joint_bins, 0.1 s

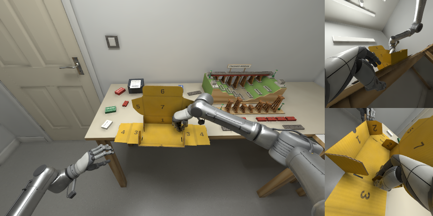R joints 47 41 -53 97 71 -61 -24, 646 -114 869, 5 -8 -100, 23 97 -7, 0, tips 17 41 134, 24 54 135, 6 55 135, -11 55 131. L joints -5 35 -1 90 140 -60 -103, 498 260 835, 49 -76 -44, -23 37 -90, 60, tips 12 -13 134, 25 -88 135, 6 -89 135, -11 -89 131. Torso joints 773. Base. Camera 134 0 1480, 75 -2 -66, -2 -100 0

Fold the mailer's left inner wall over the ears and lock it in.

128 128 128 128 128 128 128 0 128 128 128 128 128 128 128 128 128 128 128 128 134 119 130 114 130 122 118 147 128 128 128 128 128 128 128 128 128 128 128 128 128 128 128 128
